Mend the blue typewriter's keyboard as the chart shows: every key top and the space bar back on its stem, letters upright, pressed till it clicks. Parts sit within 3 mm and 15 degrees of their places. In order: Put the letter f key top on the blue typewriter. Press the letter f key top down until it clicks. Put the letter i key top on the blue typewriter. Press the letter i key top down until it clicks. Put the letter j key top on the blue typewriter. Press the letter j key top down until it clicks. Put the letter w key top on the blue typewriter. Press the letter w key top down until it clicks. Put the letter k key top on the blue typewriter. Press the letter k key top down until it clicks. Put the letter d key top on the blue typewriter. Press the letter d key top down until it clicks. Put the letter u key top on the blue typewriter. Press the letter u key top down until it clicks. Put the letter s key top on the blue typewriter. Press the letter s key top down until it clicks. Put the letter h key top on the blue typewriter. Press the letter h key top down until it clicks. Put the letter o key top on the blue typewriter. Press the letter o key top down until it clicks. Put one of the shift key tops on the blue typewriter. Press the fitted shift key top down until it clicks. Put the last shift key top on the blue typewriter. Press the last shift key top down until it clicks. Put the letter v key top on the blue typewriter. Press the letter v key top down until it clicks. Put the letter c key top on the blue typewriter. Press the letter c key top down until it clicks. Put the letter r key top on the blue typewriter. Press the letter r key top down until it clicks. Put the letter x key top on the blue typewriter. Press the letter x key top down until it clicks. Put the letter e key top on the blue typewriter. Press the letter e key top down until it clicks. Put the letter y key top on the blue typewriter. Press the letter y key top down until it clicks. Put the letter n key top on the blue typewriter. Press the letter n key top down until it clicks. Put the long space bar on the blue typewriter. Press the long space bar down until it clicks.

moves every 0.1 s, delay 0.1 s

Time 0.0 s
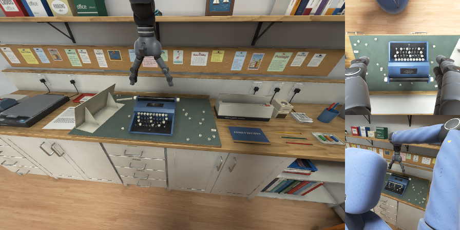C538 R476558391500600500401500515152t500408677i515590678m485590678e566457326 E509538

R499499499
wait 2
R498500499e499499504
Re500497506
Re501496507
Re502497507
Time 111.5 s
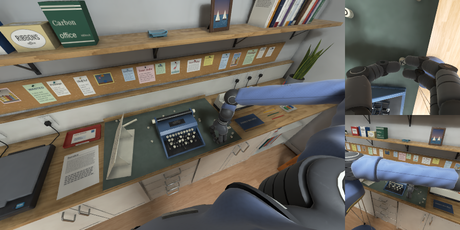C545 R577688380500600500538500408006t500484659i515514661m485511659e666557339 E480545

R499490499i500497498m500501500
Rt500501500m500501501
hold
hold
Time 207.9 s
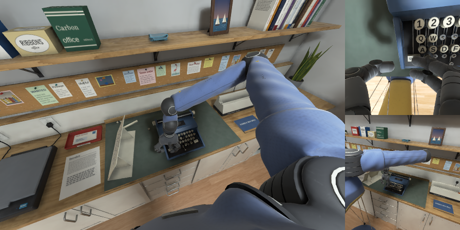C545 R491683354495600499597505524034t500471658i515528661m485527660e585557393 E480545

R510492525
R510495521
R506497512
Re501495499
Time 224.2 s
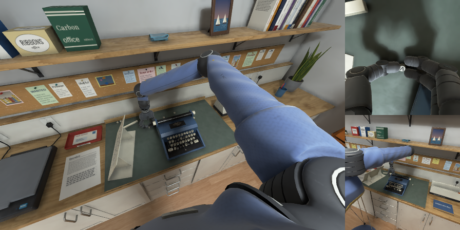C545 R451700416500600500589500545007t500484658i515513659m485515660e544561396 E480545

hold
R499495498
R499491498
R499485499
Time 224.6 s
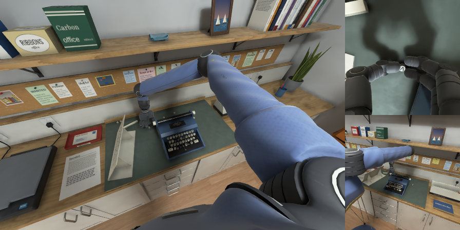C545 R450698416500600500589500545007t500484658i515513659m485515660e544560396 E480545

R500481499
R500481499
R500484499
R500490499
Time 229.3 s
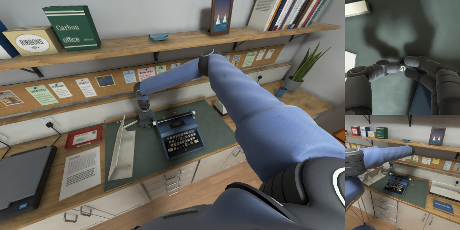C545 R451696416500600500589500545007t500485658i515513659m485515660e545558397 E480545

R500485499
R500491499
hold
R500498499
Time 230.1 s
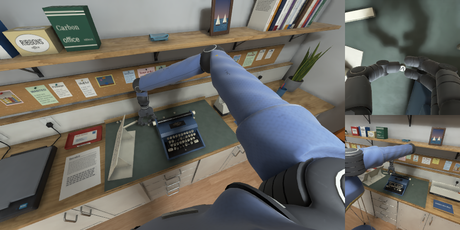C545 R451691416500600500589500545007t500485658i515513659m485515660e546556397 E480545

R493471486
R490460481
R490459477e496477499
R488463474e493478498
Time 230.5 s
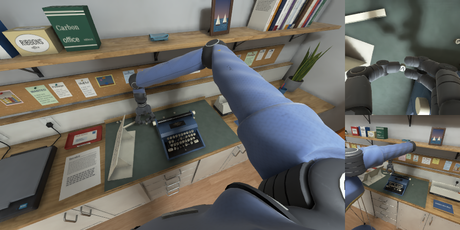C545 R447677409500600501589500545007t500485658i515513659m485515660e546548397 E480545

R487469472
R487473469
R486470469e489483498
R486472465499500499500e483470496
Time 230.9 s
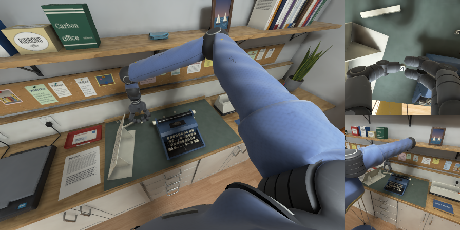C545 R442664397500600501589500545007t500485658i515513659m485515660e543539396 E480545

R485469463e482467494
R485468457e485475494
R486468452e485479494
R488475446e479470491
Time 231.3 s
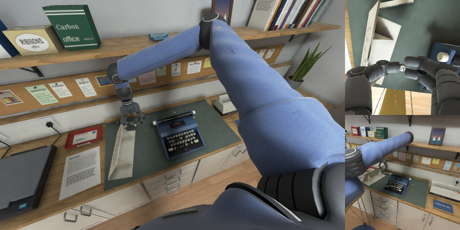C545 R437653382500600501589500545007t500485658i515513659m485515660e538529394 E480545

R491487440499501500500e477477492
R499495439499506500500e484493496
R509499442499514500500e493505500
R522505454499527500500e506513504
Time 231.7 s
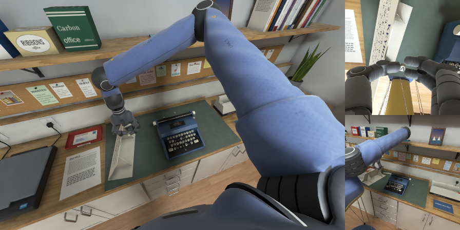C545 R436649359500600501592500539007t500485658i515513659m485515660e530521391 E480545

R530509465499537500500e515518506
R538513476499543499500e526521508
R545517484499546499500e535524509
R550519493500549499500e545524509
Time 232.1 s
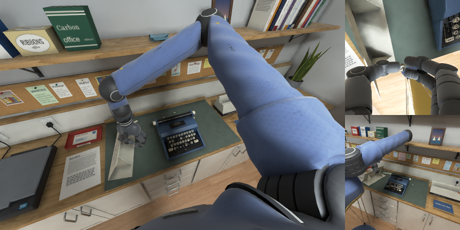C545 R452654345500600500598500478007t500485658i515513659m485515660e538528394 E480545

R554520499500551499500e552524507
R556522504500553499500e558524505
R556520509500553500500e563522502
R555521512500553499500e565522498
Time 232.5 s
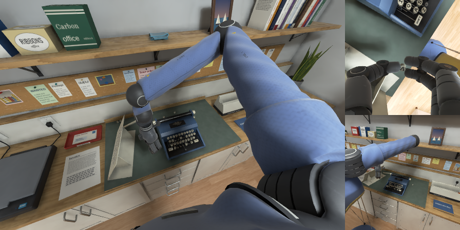C545 R472661346500600500564500423007t500485658i515513659m485515660e555535396 E480545

R554521515500552499500e566522494
R553522516500552499500e568522490
R553519519500553499500e570518486
R553522518500552499500e568520482
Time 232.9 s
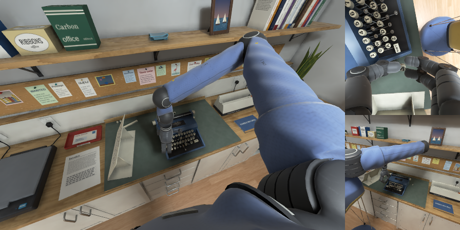C545 R498671354500600500483500402007t500485658i515513659m485515660e589545392 E480545

R550519519501550499500e565516479
R545519517501546499500e557515479
R536517515500538500500e546514481
R524516511501526500500
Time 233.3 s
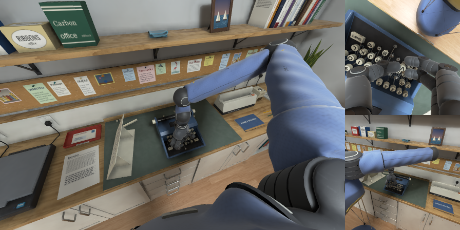C545 R516679362500600500426499433007t500485658i515513659m485515660e611551384 E480545

R513519505501514499500
R504514501500505499500
R499506500
hold
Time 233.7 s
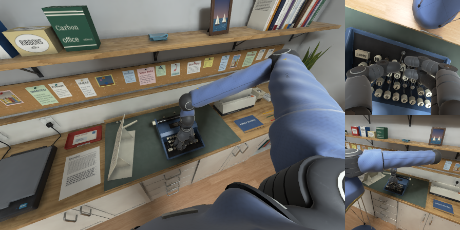C545 R520687364500600499418500443007t500485658i515513659m485515660e615556383 E480545

hold
R500498498
hold
hold
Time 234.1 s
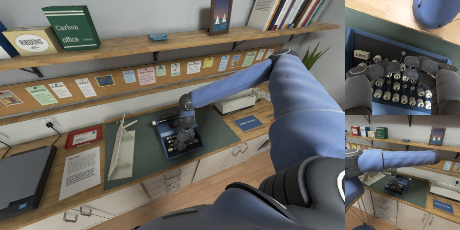C545 R520687364500600500418500443007t500485658i515513659m485515660e615556383 E480545

R499501499
R499503499
R500503499
hold
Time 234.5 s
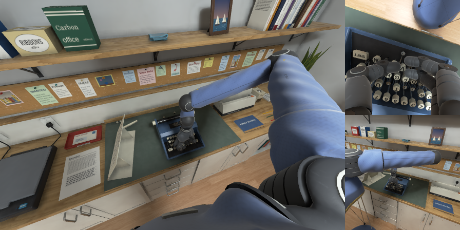C545 R520688364500600500418500443007t500485658i515513659m485515660e615557383 E480545

hold
hold
Rt500501500m500498499
Rt500501500m500499500
Rt500499500i500502500m500501500
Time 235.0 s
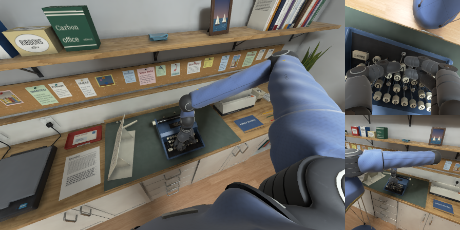C545 R520688364500600500418500443007t500485658i515513659m485515660e615557383 E480545

Rt500497500i500503500m500503500
Rt500495500i500505500m500505500
Rt500495500i500505500m500504500
Ri500504501
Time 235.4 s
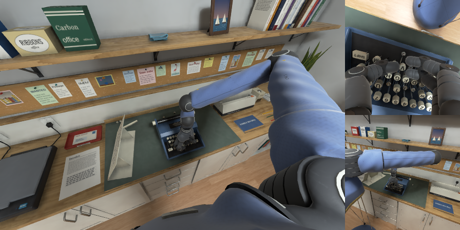C545 R520688364500600500418500443015t500481658i515517659m485519660e615557383 E480545

hold
hold
Ri500501500
R502497499502500498500i500501500
R507492500505500494500
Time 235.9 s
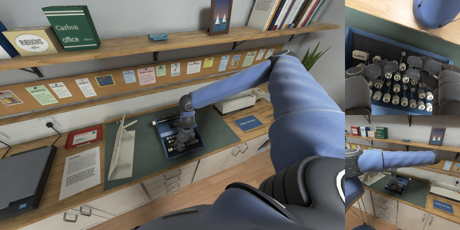C545 R520688364501600501418501443018t500479658i515519660m485520660e614557383 E480545

R510491501506500492500
R509494502505500492500
R506499501504500494500
R503506500
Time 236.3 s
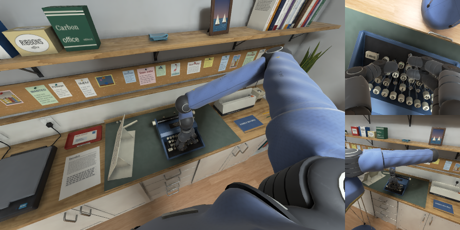C545 R524686365510599507419512443019t500479658i515520660m485520660e609554386 E480545

R501509499
R500507499
R500505499
Rm500502503e501501500
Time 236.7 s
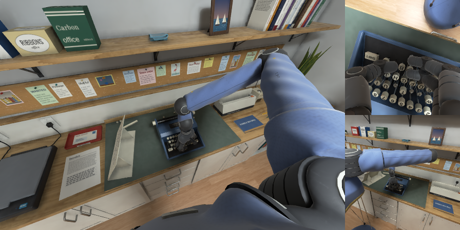C545 R525688365511599508419514443018t500479658i515520660m485518657e606556387 E480545

R501504499
Rm500503504
Rm500503505
Rm500504506
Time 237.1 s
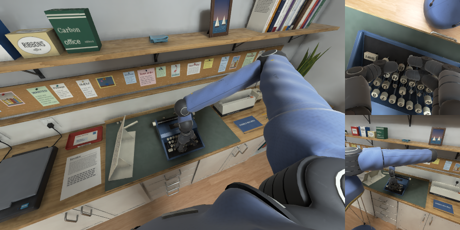C545 R525690365511599509419514443018t500479658i515520660m485518657e606558387 E480545

R501500499m500505507
R501494499m500505507
R501489499498501501500m500506506
R501485499495500506500m500505504
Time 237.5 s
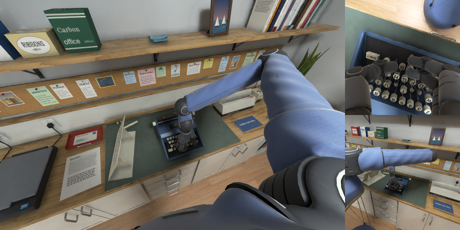C545 R525688365510599507419513443020t500479658i515520660m485522663e608556386 E480545

R502481504493500508500m500500499
R505478514494500506500m500497497
R507477527494502503500m500497496
R510476541493504499500
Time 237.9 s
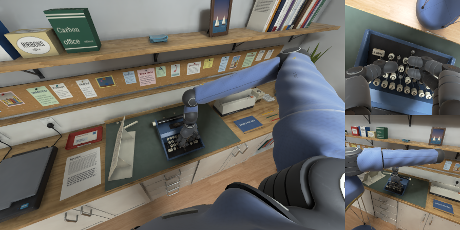C545 R526680371502600498417501443019t500479658i515520660m485521661e622552379 E480545

R513475551492513496500m500499499
R514474555492529496500
R516474555492541496500
R517474554491545497500e507488495
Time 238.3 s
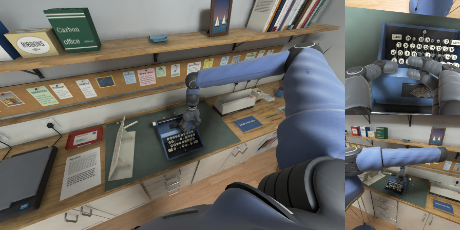C545 R532671390503599487405499469019t500479658i515520660m485520660e625548377 E480545

R516477553491545499500e504480496
R516482554494545500500e507487494
R516489555497543501500e510501494
R517498554499539501500e508510496
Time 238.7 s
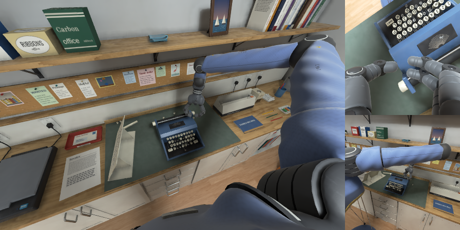C545 R539663416490597477409500541019t500479658i515520660m485520660e629543374 E480545

R516503551500529500500e501509500
R513513541501515500500e491511506
R508522532
R504533520
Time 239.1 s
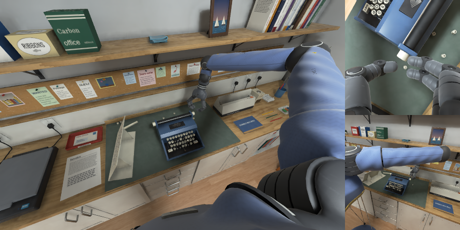C545 R544668434483596479424501564019t500479658i515520660m485520660e628548374 E480545

R503546510
R502544506
R502537503
R500526501
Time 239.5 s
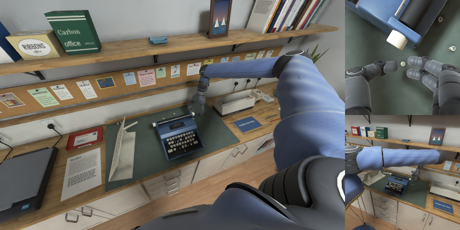C545 R546686439483596479423500564019t500479658i515520660m485520660e623556378 E480545

R499516500
hold
R500501498
hold
